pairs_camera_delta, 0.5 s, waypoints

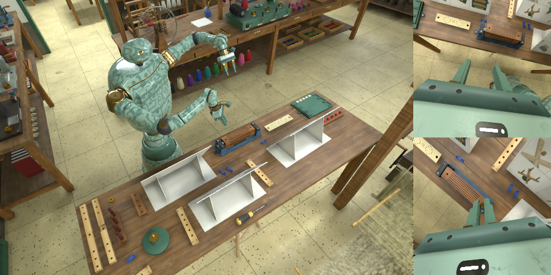R 109 -91 1418, 46 63 63, -12 74 -66, 11. L 163 -437 1611, 35 90 28, -86 42 -30, 50. Base. Camera 1279, -6 -67 -74

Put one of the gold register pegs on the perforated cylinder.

R: position x=+2 y=+55 z=+109 rotation rx=-0.3 ry=-3.9 rz=-5.1 grip=-4 | L: position x=+0 y=+0 z=+0 rotation rx=+0.0 ry=+0.0 rz=+0.0 | base forward=+0 left=+0 turn_left=+0.0
